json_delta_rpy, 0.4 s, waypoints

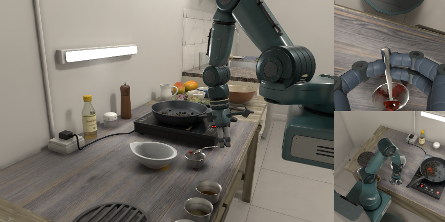R 321 -21 73, -21 5 -98, -31 94 12, 3, tips 0 -11 109, 10 7 108, -10 7 110. Camera 159 744 426, 42 -86 -30, -90 -44 1

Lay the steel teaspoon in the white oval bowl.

{"arm": {"position": {"x": 6.2, "y": -18.4, "z": 2.2}, "rotation": {"roll": -6.9, "pitch": 1.9, "yaw": 13.4}, "grip": 0.00, "thumb": {"thumb_x": 0.0, "thumb_y": 3.8, "thumb_z": -2.7}, "index": {"index_x": 0.0, "index_y": -2.4, "index_z": -1.0}, "middle": {"middle_x": 0.0, "middle_y": -2.2, "middle_z": -1.3}}}
